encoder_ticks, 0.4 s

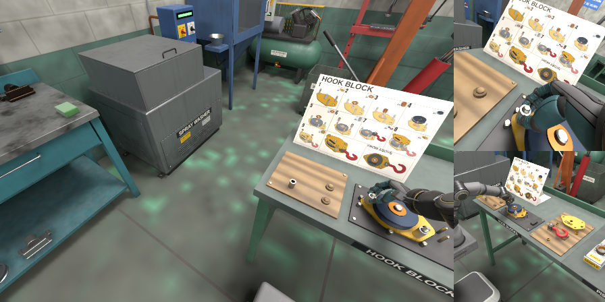R joints 67 27 61 108 14 25 -22, 533 -9 49, 1 39 -92, 100 4 3, 14, tips 12 27 105, 20 55 105, 5 53 105. Torso joints 465. Base. Camera 9 202 571, 61 38 -69, 53 -85 0
2805,2359,2740,3281,2210,2329,1799,14,12,27,105,20,55,105,5,53,105,465,0,0,2048

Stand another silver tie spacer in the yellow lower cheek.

2798,2372,2732,3289,2205,2312,1794,1,12,33,104,19,50,104,5,51,105,465,0,0,2048
